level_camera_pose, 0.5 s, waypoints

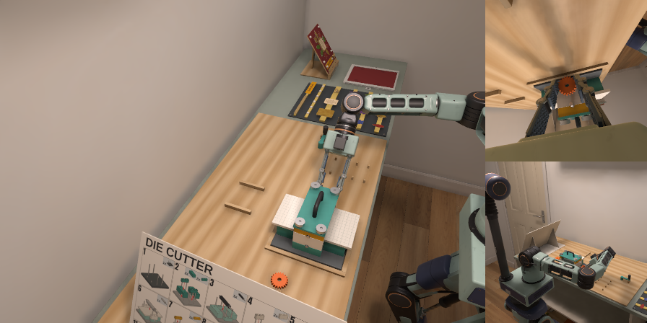R 235 777 746, -30 71 -64, 91 1 -42, 39. Base. Camera 1657, -3 65 76, 100 4 0
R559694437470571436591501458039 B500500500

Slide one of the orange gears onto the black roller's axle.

R558694435470571436591500458030
